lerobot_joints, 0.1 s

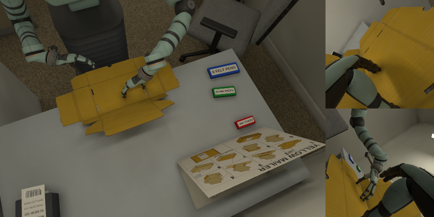R joints -13 11 -6 134 88 -66 -46, 335 -91 887, 46 52 -72, 29 68 67, 81, tips 13 -10 103, 18 89 104, 3 89 105. L joints 50 41 -52 94 97 -67 -24, 472 72 813, 9 -1 -100, -4 100 -2, 79, tips 13 6 103, 18 -82 106, 4 -90 105. Torso joints 243. Base. Camera 928 -45 1760, -32 20 -93, 39 92 6
{"right_j1.pos": -13.4, "right_j2.pos": 11.5, "right_j3.pos": -6.3, "right_j4.pos": 133.6, "right_j5.pos": 88.3, "right_j6.pos": -65.6, "right_j7.pos": -46.5, "right_grip.pos": 100, "right_thumb_x.pos": 12.8, "right_thumb_y.pos": -10.4, "right_thumb_z.pos": 103.1, "right_index_x.pos": 18.3, "right_index_y.pos": 88.6, "right_index_z.pos": 104.0, "right_middle_x.pos": 3.2, "right_middle_y.pos": 89.4, "right_middle_z.pos": 105.2, "left_j1.pos": 49.8, "left_j2.pos": 41.2, "left_j3.pos": -51.6, "left_j4.pos": 94.1, "left_j5.pos": 96.8, "left_j6.pos": -66.7, "left_j7.pos": -24.3, "left_grip.pos": 98, "left_thumb_x.pos": 12.7, "left_thumb_y.pos": 5.9, "left_thumb_z.pos": 102.9, "left_index_x.pos": 17.7, "left_index_y.pos": -82.3, "left_index_z.pos": 105.9, "left_middle_x.pos": 3.6, "left_middle_y.pos": -89.6, "left_middle_z.pos": 105.4, "t1.pos": 243.5, "forward.pos": 0.0, "left.pos": 0.0, "turn_left.pos": 0.0}

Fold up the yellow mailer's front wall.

{"right_j1.pos": -22.0, "right_j2.pos": 10.0, "right_j3.pos": -13.8, "right_j4.pos": 131.1, "right_j5.pos": 93.6, "right_j6.pos": -52.7, "right_j7.pos": -71.0, "right_grip.pos": 100, "right_thumb_x.pos": 12.6, "right_thumb_y.pos": -10.5, "right_thumb_z.pos": 103.0, "right_index_x.pos": 17.8, "right_index_y.pos": 89.0, "right_index_z.pos": 104.3, "right_middle_x.pos": 3.6, "right_middle_y.pos": 88.8, "right_middle_z.pos": 105.3, "left_j1.pos": 50.0, "left_j2.pos": 40.6, "left_j3.pos": -52.5, "left_j4.pos": 93.2, "left_j5.pos": 95.8, "left_j6.pos": -67.2, "left_j7.pos": -24.2, "left_grip.pos": 93, "left_thumb_x.pos": 13.0, "left_thumb_y.pos": 5.1, "left_thumb_z.pos": 103.0, "left_index_x.pos": 19.7, "left_index_y.pos": -76.2, "left_index_z.pos": 106.9, "left_middle_x.pos": 3.5, "left_middle_y.pos": -89.5, "left_middle_z.pos": 105.4, "t1.pos": 242.6, "forward.pos": -0.1, "left.pos": -0.1, "turn_left.pos": 0.0}
